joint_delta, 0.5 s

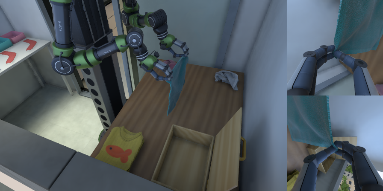R joints -32 -25 136 -11 -93 30, 416 -111 297, 87 0 -50, 50 0 87, 0, tips 0 -5 142, 12 6 144, -12 5 144. L joints -32 -25 136 -11 -93 30, 417 108 297, 87 0 -50, -50 0 -87, 0, tips 0 5 141, 12 -8 144, -12 -9 145. Torso joints 795. Base. Camera 659 -713 813, -39 61 -69, 87 48 -7

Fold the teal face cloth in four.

Rt500517490i500487494m500487494 Lt500487493i500513494m500515493 B500500500
